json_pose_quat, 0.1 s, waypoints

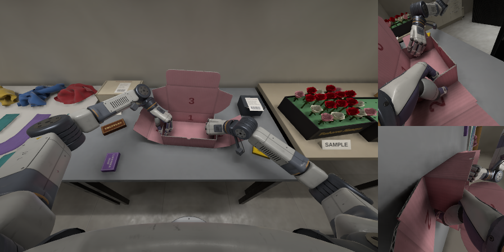R 568 -123 21, 72 -5 -69, -4 99 -11, 0, tips 16 39 124, 21 52 126, 4 49 124, -12 46 121, -28 49 109. L 526 126 32, -35 2 -94, 16 99 -4, 0, tips 18 -37 125, 21 -53 126, 5 -50 125, -13 -46 120, -27 -49 109. Base. Head 0 50. Camera 126 1 563, 65 0 -76, 0 -100 0
{"right": {"position": [0.568, -0.123, 0.021], "rotation": [0.389, -0.039, 0.920, -0.043], "gripper": 0.000, "thumb": [0.016, 0.039, 0.124], "index": [0.021, 0.052, 0.126], "middle": [0.004, 0.049, 0.124], "ring": [-0.012, 0.046, 0.121], "little": [-0.028, 0.049, 0.109]}, "left": {"position": [0.526, 0.126, 0.032], "rotation": [0.179, -0.084, -0.980, 0.007], "gripper": 0.000, "thumb": [0.018, -0.037, 0.125], "index": [0.021, -0.053, 0.126], "middle": [0.005, -0.050, 0.125], "ring": [-0.013, -0.046, 0.120], "little": [-0.027, -0.049, 0.109]}, "base": [0.000, 0.000, 0.000], "head": [0.001, 0.869]}

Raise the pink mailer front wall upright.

{"right": {"position": [0.566, -0.125, 0.007], "rotation": [0.400, -0.041, 0.914, -0.047], "thumb": [0.020, 0.080, 0.100], "index": [0.018, 0.027, 0.112], "middle": [0.005, 0.041, 0.119], "ring": [-0.011, 0.043, 0.119]}, "left": {"position": [0.526, 0.127, 0.045], "rotation": [0.172, -0.079, -0.982, 0.006], "gripper": 0.003, "thumb": [0.018, -0.034, 0.124], "index": [0.021, -0.056, 0.126], "middle": [0.005, -0.054, 0.125], "ring": [-0.013, -0.048, 0.120], "little": [-0.027, -0.053, 0.109]}, "base": [0.000, -0.001, 0.000], "head": [-0.002, 0.869]}
